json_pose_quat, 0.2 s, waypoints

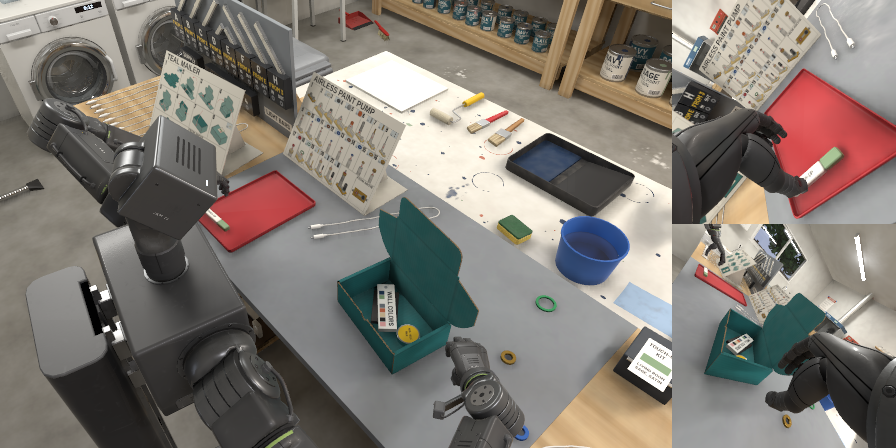R 470 -248 199, 17 33 -93, 43 82 37, 34, tips 13 16 104, 17 62 105, 4 62 105, -10 63 102, -23 64 92. L 277 559 111, -3 12 -99, -98 -20 0, 59, tips 12 -3 105, 18 -75 105, 3 -75 106, -11 -75 102, -23 -77 91. Base. Camera 9 -597 1089, 36 62 -69, 86 -51 0
{"right": {"position": [0.470, -0.248, 0.199], "rotation": [0.045, 0.236, 0.953, 0.185], "gripper": 0.034, "thumb": [0.013, 0.016, 0.104], "index": [0.017, 0.062, 0.105], "middle": [0.004, 0.062, 0.105], "ring": [-0.010, 0.063, 0.102], "little": [-0.023, 0.064, 0.092]}, "left": {"position": [0.277, 0.559, 0.111], "rotation": [0.037, -0.774, 0.630, 0.048], "gripper": 0.059, "thumb": [0.012, -0.003, 0.105], "index": [0.018, -0.075, 0.105], "middle": [0.003, -0.075, 0.106], "ring": [-0.011, -0.075, 0.102], "little": [-0.023, -0.077, 0.091]}, "base": [0.000, 0.000, 0.000]}

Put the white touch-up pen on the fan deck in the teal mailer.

{"right": {"gripper": 0.033, "thumb": [0.012, 0.016, 0.104], "middle": [0.004, 0.063, 0.105], "ring": [-0.010, 0.062, 0.102], "little": [-0.024, 0.064, 0.092]}, "left": {"position": [0.274, 0.566, 0.110], "rotation": [0.043, -0.775, 0.628, 0.053], "thumb": [0.013, -0.004, 0.105]}}
